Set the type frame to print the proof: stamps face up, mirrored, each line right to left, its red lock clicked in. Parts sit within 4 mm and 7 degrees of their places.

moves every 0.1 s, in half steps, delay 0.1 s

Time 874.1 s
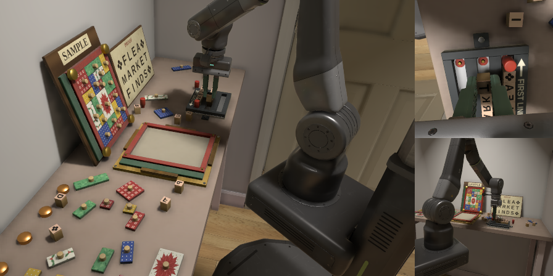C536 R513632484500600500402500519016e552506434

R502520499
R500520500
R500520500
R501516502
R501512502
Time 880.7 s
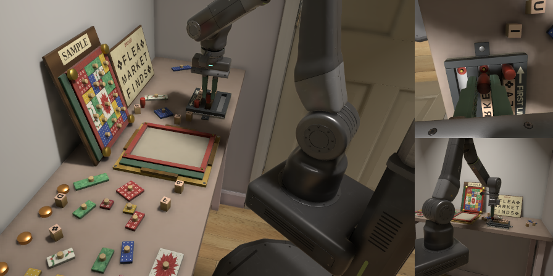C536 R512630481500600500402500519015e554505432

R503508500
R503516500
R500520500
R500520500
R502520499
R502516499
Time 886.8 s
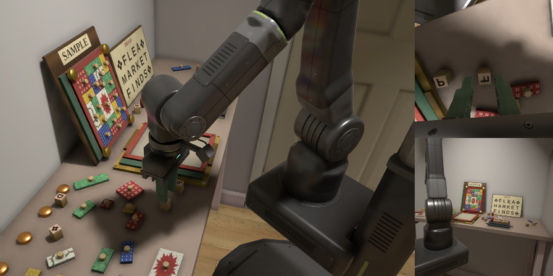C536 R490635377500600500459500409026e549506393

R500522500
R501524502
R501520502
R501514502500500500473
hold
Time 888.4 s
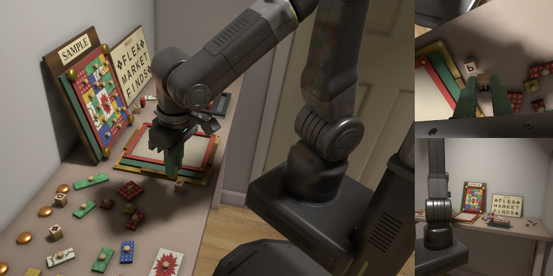C536 R494624389500600499448500415016e560502402

R535500620503536500500
R536502622503536500500
R538502621502536499500
R536500619502536499500
R535500620503536500500
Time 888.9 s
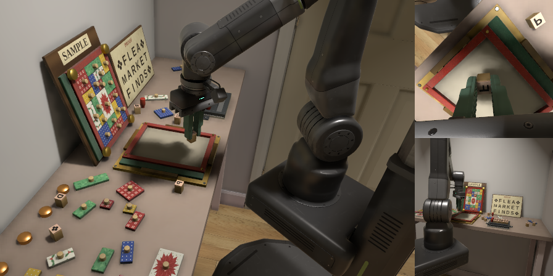C536 R503623421500600499423500437016e568500411

R536502622503536500500
R536502622502536499500
R536500622502536499500
R536500622502536499500
R535502620502536499500
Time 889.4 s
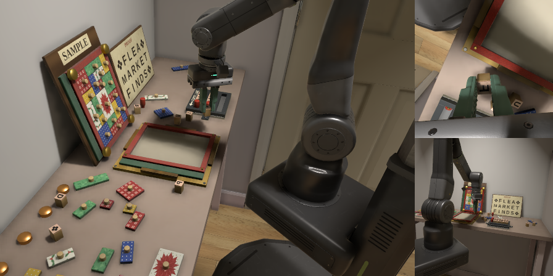C536 R512623453500600499406500466016e567500417

R535502620502538499500
R536502622502536499500
R536502622502536499500
R535506618502536499500
R533518607502532499500
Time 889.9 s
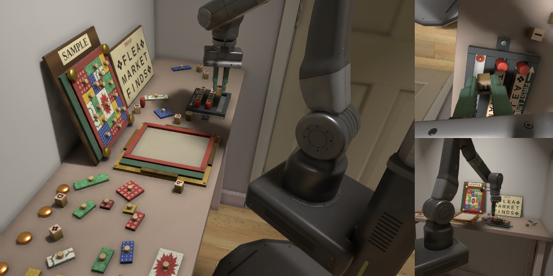C536 R521623485500600499400500499016e561503430

R527528589503526500500
R516532557503518500500
R507530527502508499500
R502518506502502499500
R500506500
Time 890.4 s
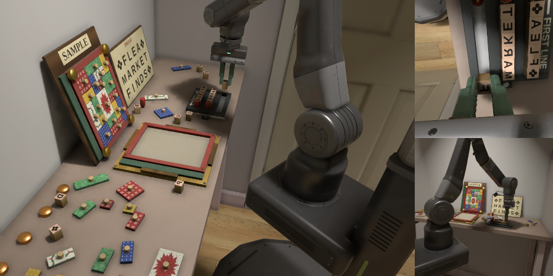C536 R526630504500600499402500519016e555507444

hold
R502500499
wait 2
R500498497
hold
R500500497
R500500497
hold
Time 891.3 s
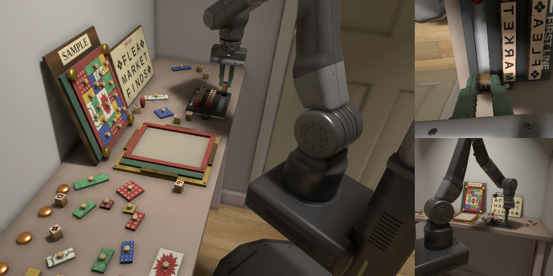C536 R526631504500600500402500519016e555507444

hold
R502506499
R502514499
R502520499
R502522499
R500520500
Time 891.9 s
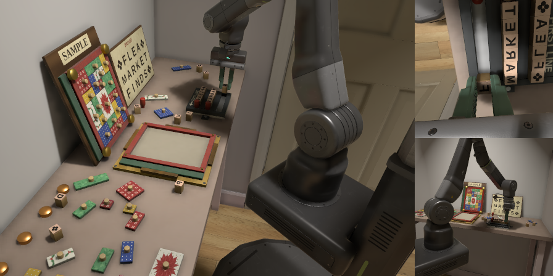C536 R527634504500600500402500519016e554508445

R500518500
R500516500
R501512502
R503506500
R503502500
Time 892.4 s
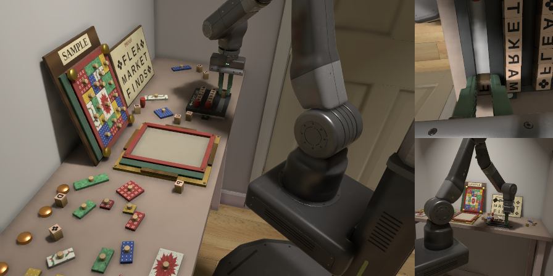C536 R526638504500600500402500519016e551510449

R501500502
hold
hold
R500498500500500500511
hold
hold
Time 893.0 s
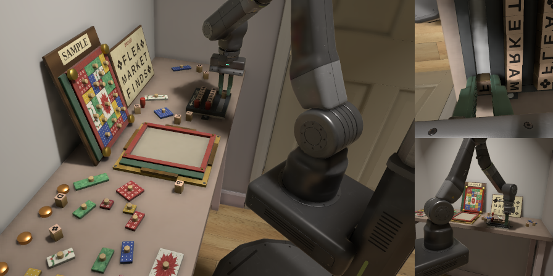C536 R527639505500600499402500519016e551510449

hold
R502500499
hold
R502492499
R502478499
R495460489
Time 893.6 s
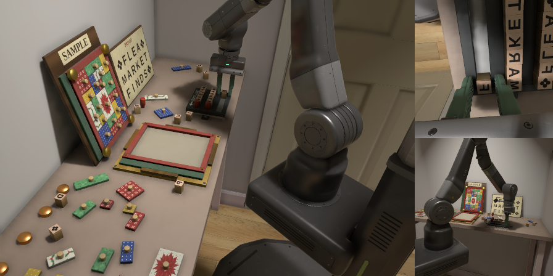C536 R527638505500600499402500519027e551510449

R482440476
R467440457500502500500
R453460438500506500500
R442482423500506500500
R437492420500504500500
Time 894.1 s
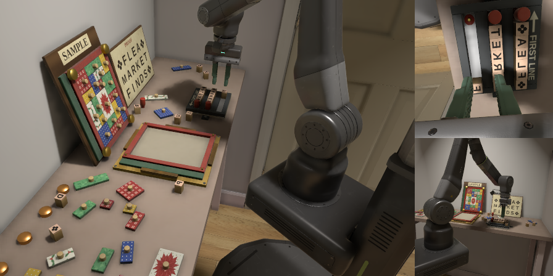C536 R520626496500600500402500521027e555506438

R438498421500504500500
R438504421500506500500
R442516426
R448530434498504501500
R462538451
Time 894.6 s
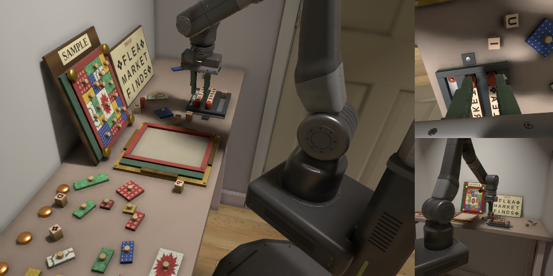C536 R504627475501600501403501525027e552505429

R480536472
R493526490
hold
R503502500
hold
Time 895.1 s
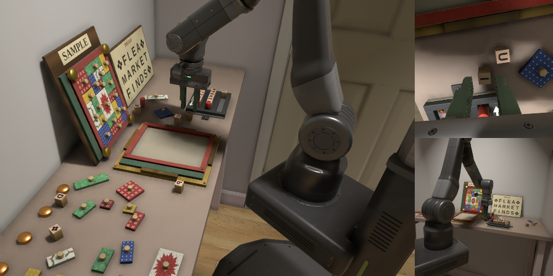C536 R498634468501600500404501527027e545507429

hold
hold
R500506500
R500516500
R500524500
R502524499
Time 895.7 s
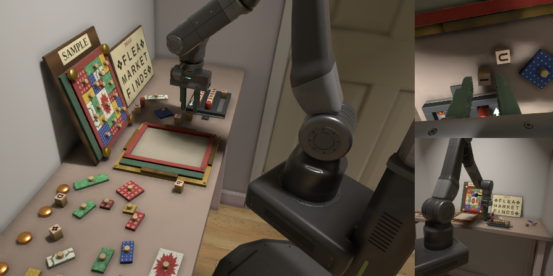C536 R498636469500600500404500527027e544507429

R502520499
R502514499
R500506500
hold
R502498499500502500473
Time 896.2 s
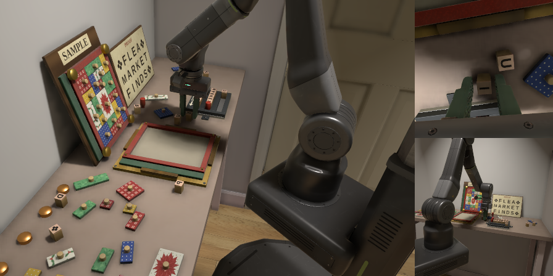C536 R498641469500600500404500527027e540509431

hold
hold
hold
hold
hold
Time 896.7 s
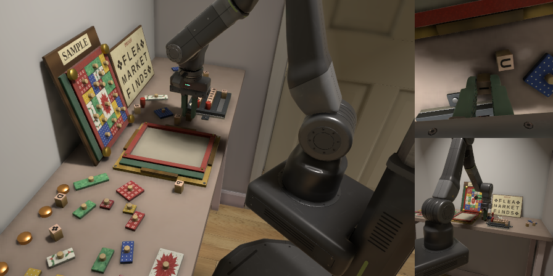C536 R498641468500600500404501527016e540509431

R500498500
R500486500
R503470500
R510446507501498502500
R517428517
R535434534500498500500
R550452553500496500500
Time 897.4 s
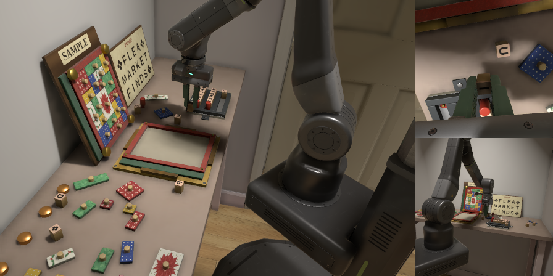C536 R500630470500600500404500527016e549505428

R559472566500494500500
R563488568
R565498569500496497500
R565504569502494499500
R559516566502494499500
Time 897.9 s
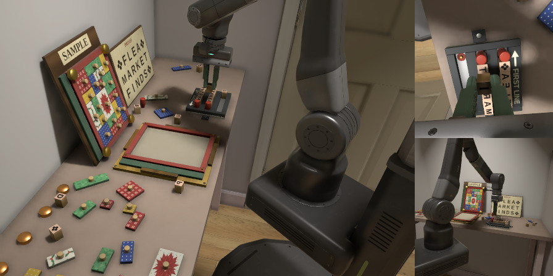C536 R515624487500600499403500523016e557504432

R554528557502496499500
R534532537
R516528516
R505516504
hold
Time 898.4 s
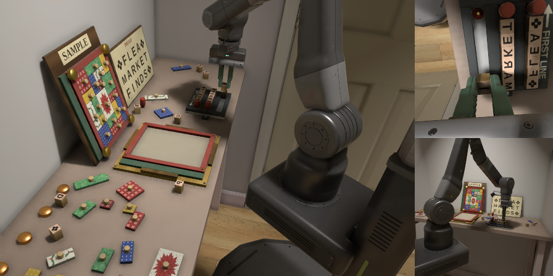C536 R526630500500600500402500520016e556506441

hold
R500498497
R500500497
R500506497
R500514497
R500520500
R500522500
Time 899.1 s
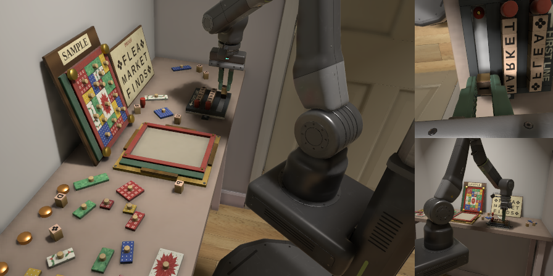C536 R526632499500600500402500520016e555507442

R502520499
R502520499
R502516499
R501512502
R501506502
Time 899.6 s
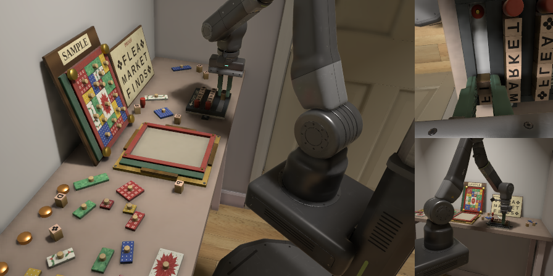C536 R526638500500600500402500520016e552509445

R502502503
hold
hold
R500500500500500500511
hold
hold
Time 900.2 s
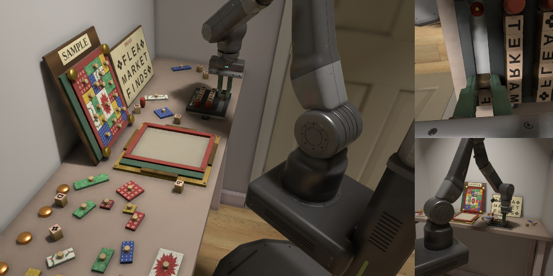C536 R526639500500600500402500520016e551509446

hold
hold
R502498499
R502496499
R502484499
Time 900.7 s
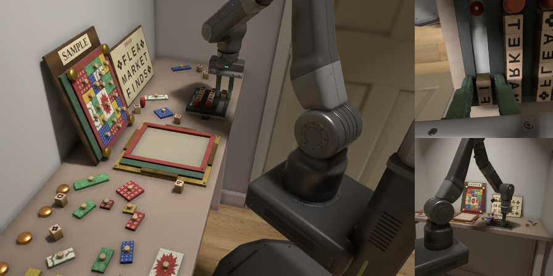C536 R526639501500600500402500520027e551509447

R500470500
R496450515500512500500
R490438534500526500500
R482450554500540500500
R476472566500548500500
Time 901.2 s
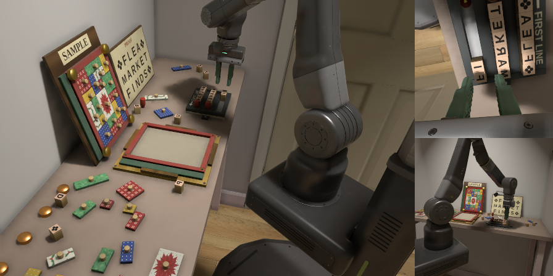C536 R524628506500600500405500532027e555507444

R475490575500554500500
R476496576500554500500
R475498575500554500500
R475498575501554502500
R475502572503554500500
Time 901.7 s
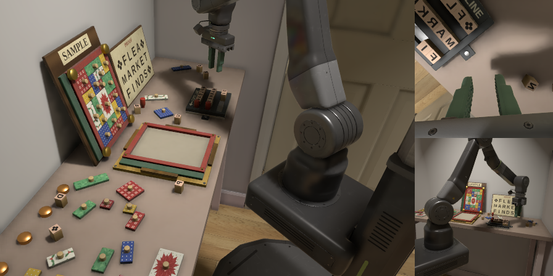C536 R517626526500600499432501574027e549514455

R475508572502554499500
R476522569500552500500
R480534561501546502500
R488536538503528500500
R496530515503512500500
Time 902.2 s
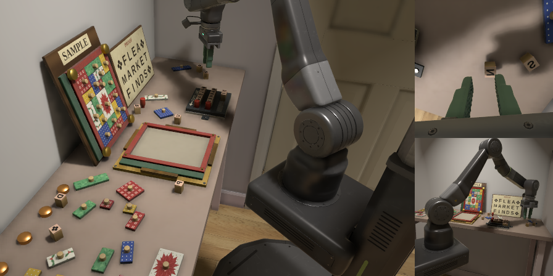C536 R511631544500600499472501596027e542525469

R500516503
hold
R502498499500500500500
hold
hold
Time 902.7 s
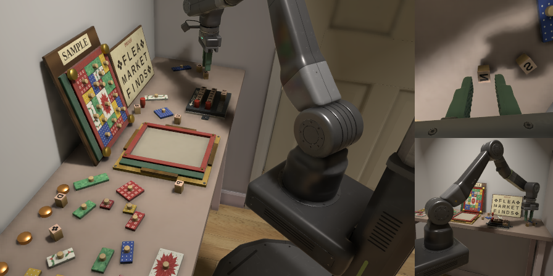C536 R510634545500600500475500597027e541527472

R499508498
R498516497
R498522497
R499524498
R499520498
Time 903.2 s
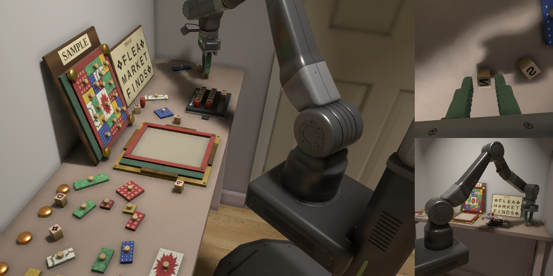C536 R510638545500600500475500597027e540528473

R500512497500500500473
R502504499
hold
hold
hold
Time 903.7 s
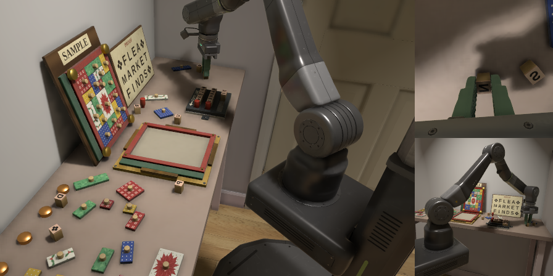C536 R510641545500600500475500597016e539530474

hold
R500496497
R500486497
R500470497
R503444488500492500500
R507424473500484500500
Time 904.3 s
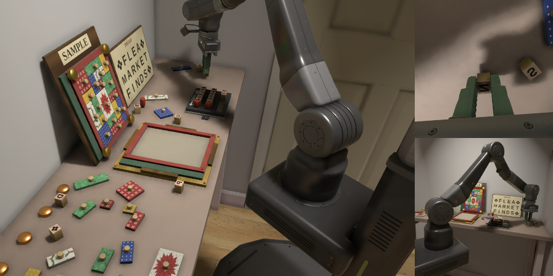C536 R510637545500600500474500597016e539529473

R516430447500468500500
R522452425500452500500
R524474414500444500500
R525488411500444500500
R526496410499444498500
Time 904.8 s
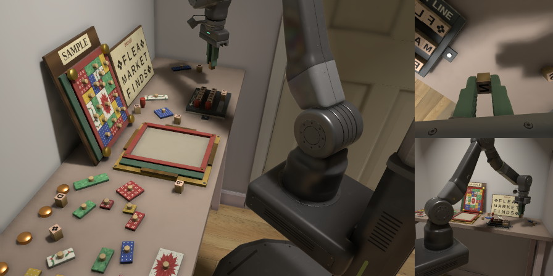C536 R515624528500600501440499580016e547516458

R526498410499444498500
R526502410498442501500
R525506411498444501500
R524514416500446500500
R522524425500452500500
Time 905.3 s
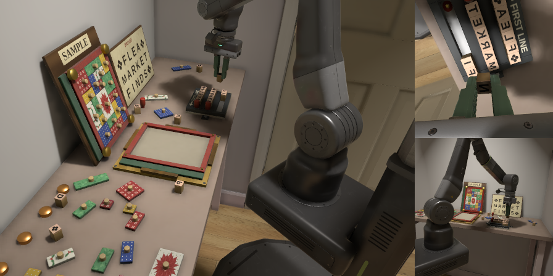C536 R522625504500600500408500539016e555507443

R515530450499470498500
R508528477499486498500
R503518493
hold
hold
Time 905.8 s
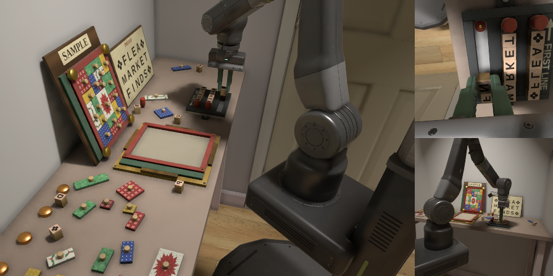C536 R525631495501600500402501519016e556506439

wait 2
R500506500
R501514502
R501520502
R502522499
R502522499
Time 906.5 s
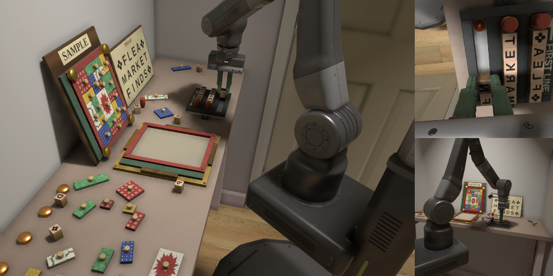C536 R525633496500600500402500520016e554507440

R500520500
R501516502
R501512502
R503506500
R503502500
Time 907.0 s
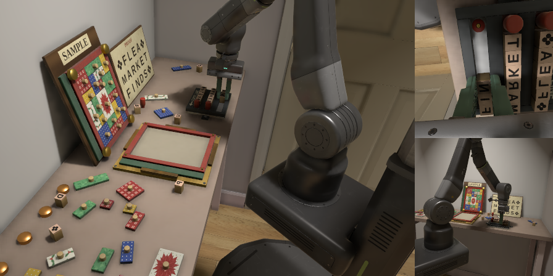C536 R525639496501600500402501520016e551508444

hold
hold
hold
R500498500501500502511
hold
hold
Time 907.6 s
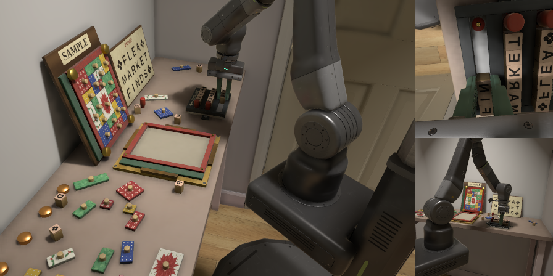C536 R525639496500600500402500520016e551509444

hold
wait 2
R502492499
R502480499
R495460489
R483440473
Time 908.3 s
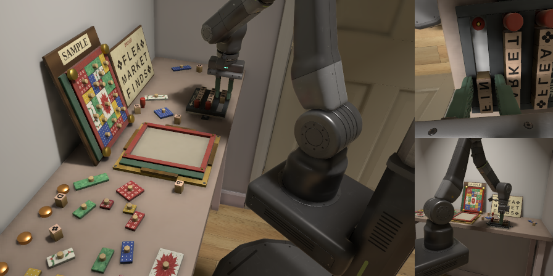C536 R525637496500600500402500520027e553508443

R467440450
R449460426
R436482411499502498500
R431494404
R431498404498502501500
